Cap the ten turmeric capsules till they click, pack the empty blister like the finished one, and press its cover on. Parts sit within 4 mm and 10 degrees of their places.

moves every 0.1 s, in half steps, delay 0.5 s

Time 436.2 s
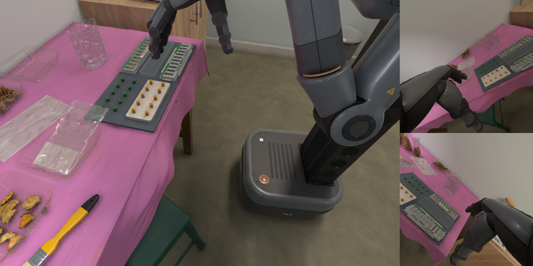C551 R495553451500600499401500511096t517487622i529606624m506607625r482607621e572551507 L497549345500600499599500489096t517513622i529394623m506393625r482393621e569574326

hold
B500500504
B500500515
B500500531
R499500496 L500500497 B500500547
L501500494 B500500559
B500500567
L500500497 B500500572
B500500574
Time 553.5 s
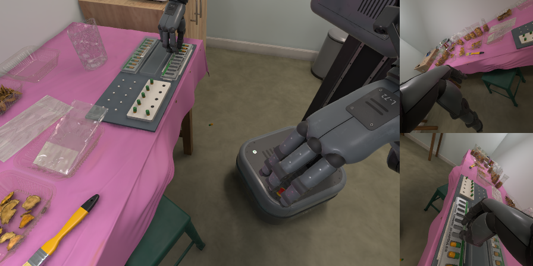C551 R479601429501600499452500412012t517533623i525561624m506562624r487540567e550529512 L538564295501600499593500538096t517513622i529394623m506393625r482393621e610590312

R483500407499490527500
R485500405499490527500
R485500405499490527500
R485500408499490527500
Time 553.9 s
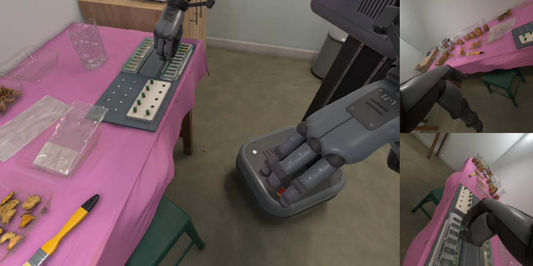C551 R475599409483598499460492409012t517533623i525562624m506562624r487540567e543544505 L538564295501600499593500538096t517513622i529394623m506393625r482393621e610590312

R485502408498488528500
R486502410499488527500
R486504414498490526500
R485506423499492523500
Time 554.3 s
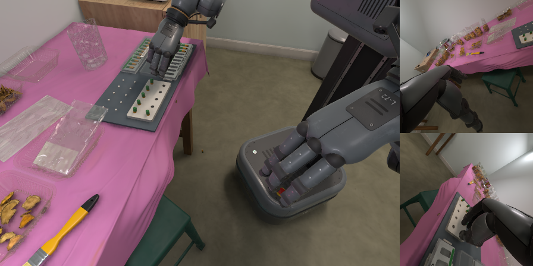C551 R471599388464593497469485406012t517533623i525562624m506562624r487540567e536560492 L538564295501600499593500538096t517513622i529394623m506393625r482393621e610590312

R489510442500494517500
R492510461499494513500
R496510483
R499506496
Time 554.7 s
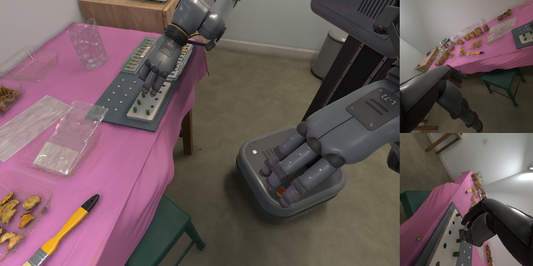C551 R467598368446584493481480404012t517533623i525562624m506562624r487540567e531570477 L538565294501600499593500538096t517513622i529394623m506393625r482393621e610590312

hold
hold
hold
hold
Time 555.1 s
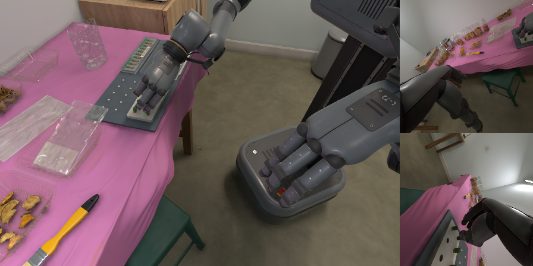C551 R465600359439579490487478403012t517533623i525562624m506562624r487540567e531574469 L538565294501600499593500538096t517513622i529394623m506393625r482393621e610590312

hold
R501514502
R501526502t500501500i500498500m500498500
R502524499t500504500i500496500m500496500
R500512500
R500504500i500496500m500496500
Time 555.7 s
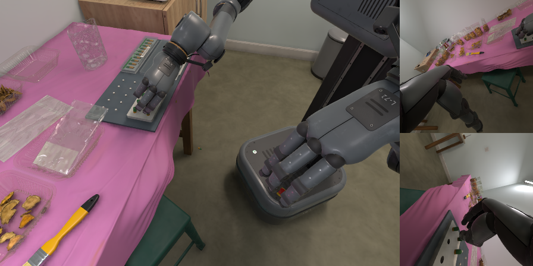C551 R465601359439579490487478403012t517533623i525562624m506562624r487540567e531574469 L538565295501600499593500538096t517513622i529394623m506393625r482393621e610590312

Rt500498500i500501500m500496500
Ri500501500m500496500
Rm500496500
Rt500500501m500501500
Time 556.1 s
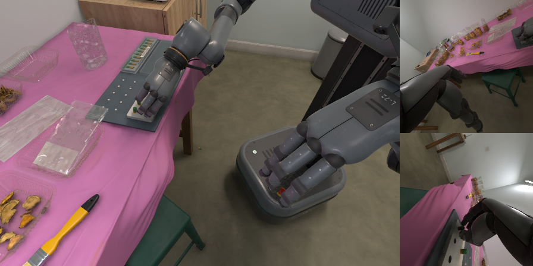C551 R465605359439579490487478403007t517535623i525559624m506559624r487540567e532576468 L538565295501600499593500538096t517513622i529394623m506393625r482393621e610590312

R500496500t500503500i500498500m500501500r500500499
R500488500t500502500m500498500r500499500
R501480502t500506500i500495500r500500501
R504476512499502496500t500502500i500499500m500501500r500500501
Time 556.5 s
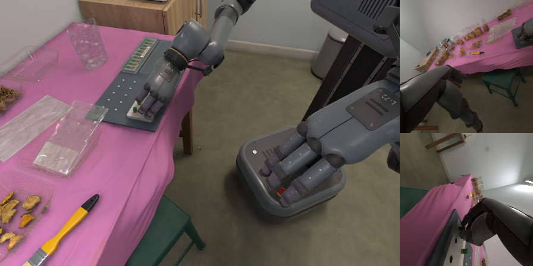C551 R465605359439579490487478403007t517533623i525559625m506554624r487540567e532576468 L538565295501600499593500538096t517513622i529394623m506393625r482393621e610590312

R505476528500506490500t500504499i500498499m500501500r500501498
R510480556500510483500r500500497
R515488580498512477500t501505499i500495499m500497500r500500497
R515494595498514472500r500500497
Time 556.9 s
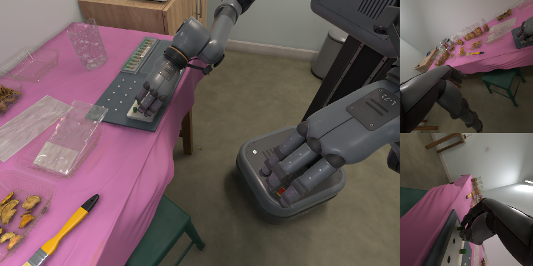C551 R465603359439579490487478403004t517535624i524558625m506553624r487540567e532575469 L538565294501600499593500538096t517513622i529394623m506393625r482393621e610590312

R516498599500514468500
R516498599499516467500
R517498601500516468500
R518500602500516468500
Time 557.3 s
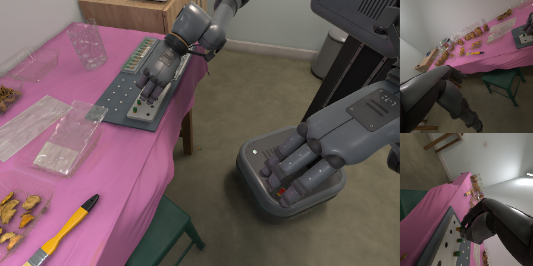C551 R468599370448585493478479405003t516536624i525558625m506553624r487540564e533571478 L538565294501600499593500538096t517513622i529394623m506393625r482393621e610590312

R516500603500516468500
R515500602499516467500
R515502602500516468500
R516504599499514471500
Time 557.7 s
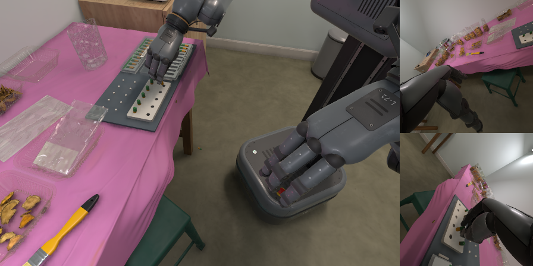C551 R472599392469595497463485408002t516536624i524558625m506551624r487541562e539560494 L538565294501600499593500538096t517513622i529394623m506393625r482393621e610590312

R514508590499514471500
R510510566500510478500
R505510543500506486500
R503512522
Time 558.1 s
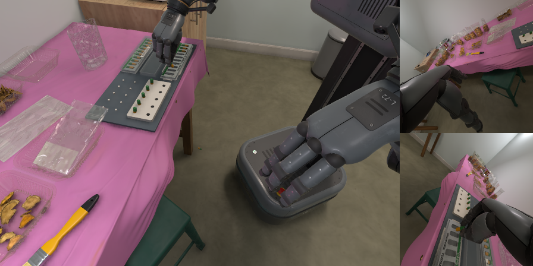C551 R476599414492600498450494414001t516536624i524558625m506551624r487541562e546544507 L538565295501600499593500538096t517513622i529394623m506393625r482393621e610590312

R500510507
R500506500
hold
hold
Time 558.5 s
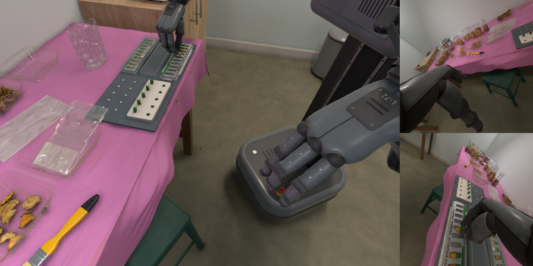C551 R479601429507600497443502418001t516536624i524558625m506551624r487541562e551533512 L538565295501600499593500538096t517513622i529394623m506393625r482393621e610590312

hold
R500506500500512500500
R500512500500524500500t501504499i500497499
R503512500500518500500t500501500i500499500
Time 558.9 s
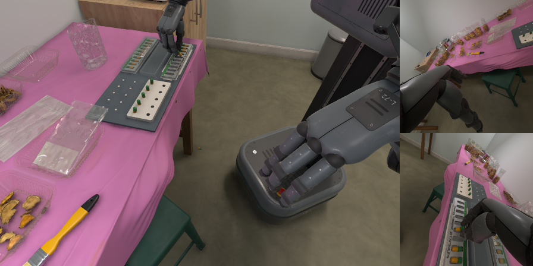C551 R479603430508600498443503418001t516536624i524558625m506551624r487541562e551533512 L538565295501600499593500538096t517513622i529394623m506393625r482393621e610590312

R500508500t500499500i500501500m500501500
Rt500499500i500501500m500502500
R499500498t500498500i500502500m500503500
R500496500t500497500i500503500m500503500
R502492499t500495499i500505499m500507500r500500501
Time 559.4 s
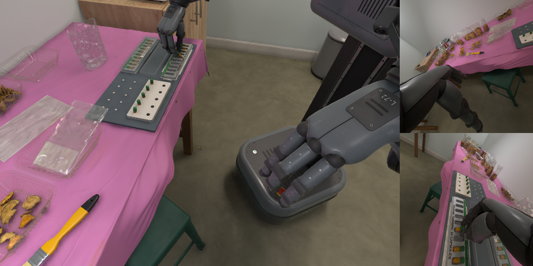C551 R480604430508600497435503424002t516536624i524558625m506551624r487541562e553535512 L538565295501600499593500538096t517513622i529394623m506393625r482393621e610590312

R498486494501498504500t501497499i500503499m500507500r500500502
R494480485501494509500t501499500i500501500r500500503
R489476471501488516500i500499500m500503501r500500503
R485478457503484525500t500501500
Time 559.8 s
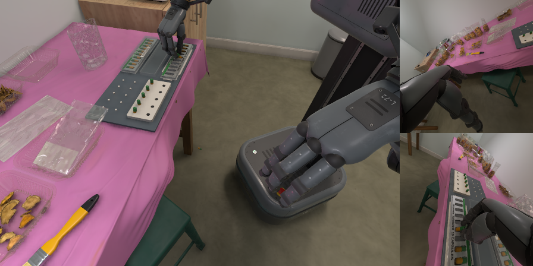C551 R479605430508600497434503425006t516534624i525560626m506553624r487541562e553535512 L538565295501600499593500538096t517513622i529394623m506393625r482393621e610590312

R482484447503482529500
R481490445502482530500r500500501
R481496445502480530500
R481500448503480532500
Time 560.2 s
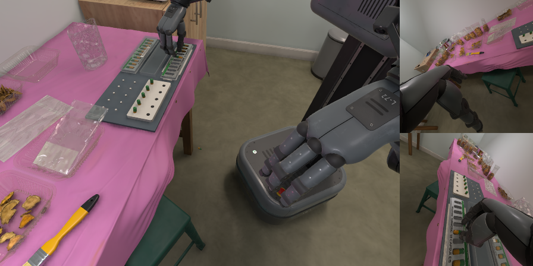C551 R478602428504600498436500423014t517531624i525563625m506560624r487540565e552535512 L538564295501600499593500538096t517513622i529394623m506393625r482393621e610590312

R481500448503480532500
R481502445503480532500
R479502446502480530500
R481502448502482530500
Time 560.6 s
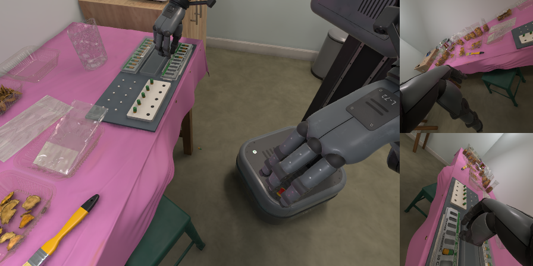C551 R474599417482598499449490415013t517532624i525562625m506561625r487540566e548544508 L538565295501600499593500538096t517513622i529394623m506393625r482393621e610590312

R480502451502482530500
R482504457502484528500
R487508468502486520500
R492510479502490513500
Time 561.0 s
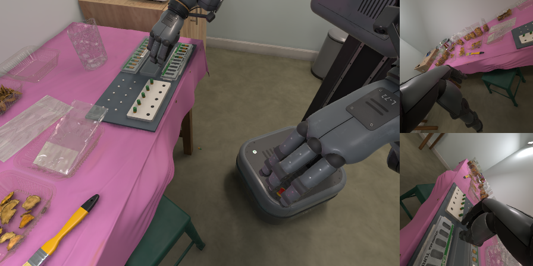C551 R469599405460592497466482408013t517532624i525562625m506561625r487540567e545554502 L538564295501600499593500538096t517513622i529394623m506393625r482393621e610590312

R498510490
R499506496
hold
hold
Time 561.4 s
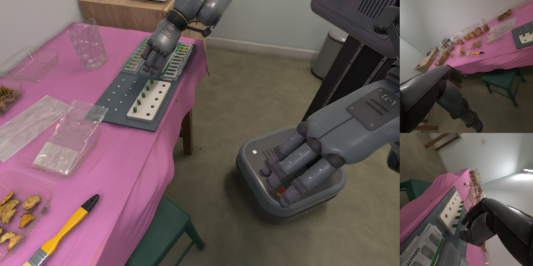C551 R464599394442581492482478404013t517532624i525562625m506561625r487540567e543562496 L538565294501600499593500538096t517513622i529394623m506393625r482393621e610590312

hold
R501516502
R502528503498500501500t500503500i500497500m500496500
R501524502t500505500i499494500m500494500
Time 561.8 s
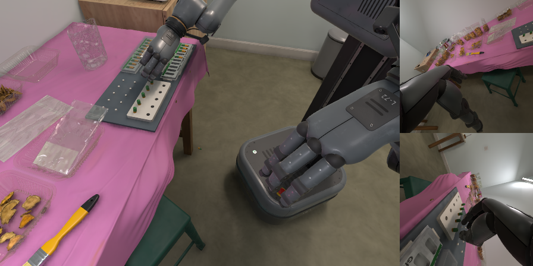C551 R463601392439579491486478403013t517532624i525562625m506561625r487540567e543563494 L538565295501600499593500538096t517513622i529394623m506393625r482393621e610590312

R500512500m500494500
Rt500505500i499494500m500494500
R500502500t501502499i500498499m500499499
R500502500t501503499i500498499m500499499r500500498
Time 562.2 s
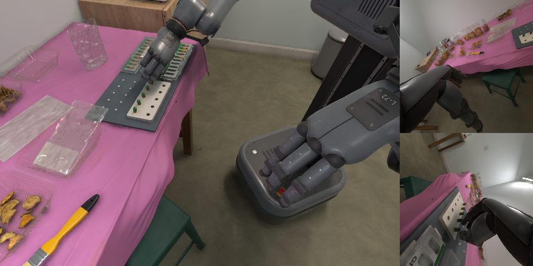C551 R463604393439579491486478404012t517533624i525562625m506561625r487540567e544565494 L538565294501600499593500538096t517513622i529394623m506393625r482393621e610590312

Rr500500497
R500500500
R500496500i500497499r500500497
R500488500
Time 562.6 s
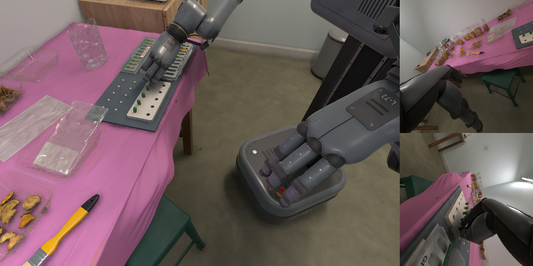C551 R463605392439579490486477404003t516536624i524557626m506554625r487540567e545566494 L538564295501600499593500538096t517513622i529394623m506393625r482393621e610590312

R500480500
R503476505499502496500
R506474513500504490500
R510478525500508483500
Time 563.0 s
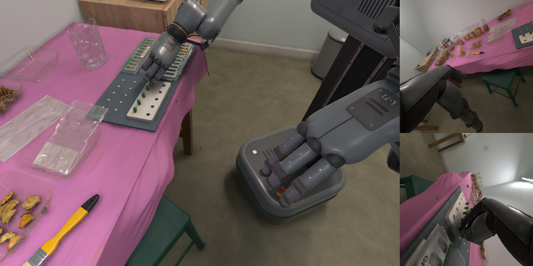C551 R463605393439579490486477404003t516536624i524558625m506554624r487541564e544566494 L538565295501600499593500538096t517513622i529394623m506393625r482393621e610590312

R514486537499512474500
R518494543498514470500
R519496545499516467500
R519500545499516467500
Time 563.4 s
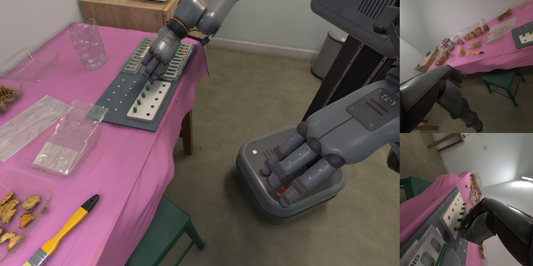C551 R464600394442581491484478404003t516536624i524557625m506554624r487540562e543562496 L538565295501600499593500538096t517513622i529394623m506393625r482393621e610590312

R518500546499514467500
R518500546500514468500
R518498546500516468500
R518500546499516467500
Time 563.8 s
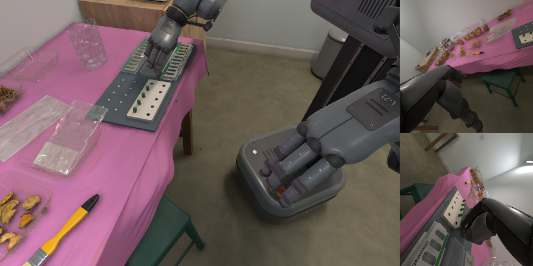C551 R468599403460591495470482406003t516536624i524557625m506554624r487540562e543552502 L538565295501600499593500538096t517513622i529394623m506393625r482393621e610590312

R518500546499514467500
R517506545500514468500
R516508540499514471500
R512510531500510478500
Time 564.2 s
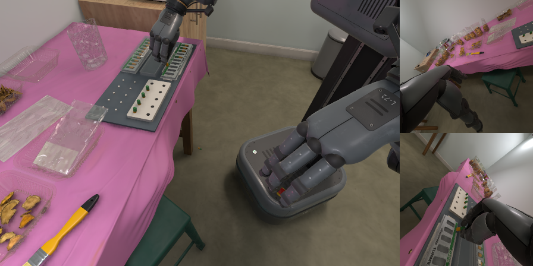C551 R473599413482598498456490411003t516536624i524557625m506554624r487540562e544541507 L538565295501600499593500538096t517513622i529394623m506393625r482393621e610590312

R508510521500506486500
R504510509500502493500
R501510504
R500506500
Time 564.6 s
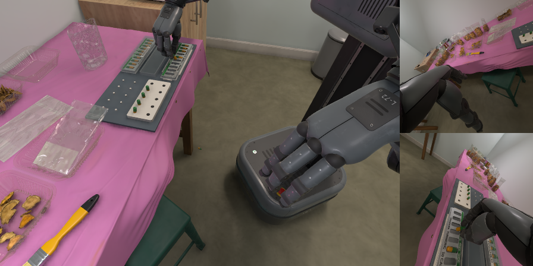C551 R477600422505600497445501416003t516536624i524557625m506554624r487540562e545531509 L538565295501600499593500538096t517513622i529394623m506393625r482393621e610590312

hold
hold
R500500500
hold
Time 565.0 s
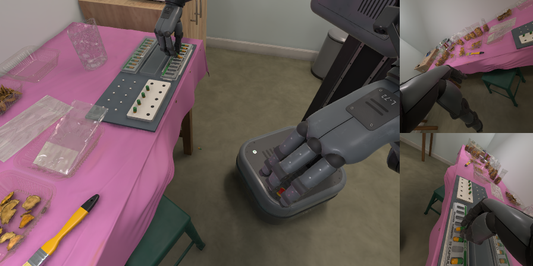C551 R479602425512599497443504418003t516536624i524557625m506554624r487540562e546530510 L538565295501600499593500538096t517513622i529394623m506393625r482393621e610590312

hold
R498508501
R497514500i500498500
R499514498t500501500i500499500
R499508498t500499500i500501500m500501500
Rt500498500m500502500
R500498500t500498500i500502500m500503500
